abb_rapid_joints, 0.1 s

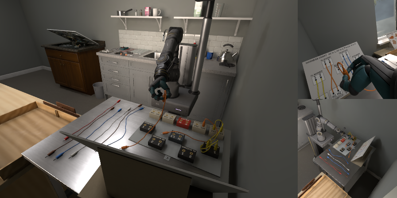R joints -38 3 -26 112 -68 -4 140, 578 158 355, 49 73 -47, 83 -56 -1, 2, tips 15 28 90, 15 47 92, 5 38 52. Torso joints 547. Base. Camera 1021 322 621, -78 -40 -49, -47 88 1
MoveAbsJ [-37.6,2.5,-25.6,111.5,-67.6,-3.8,139.8], vmax, fine, tool0;
g_MoveTo 1.9;
Set_thumb [15.1,28.3,89.9];
Set_index [15.4,47.4,91.6];
Set_middle [5.5,38.3,52.4];
Set_torso [547.0];
Set_base [0.0,0.0,0.0];

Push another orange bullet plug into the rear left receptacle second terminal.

MoveAbsJ [-52.8,10.7,-39.1,111.2,-56.7,-14.3,130.7], vmax, fine, tool0;
g_MoveTo 0.0;
Set_thumb [15.3,33.4,87.9];
Set_index [16.3,41.4,88.5];
Set_middle [5.5,37.5,52.9];
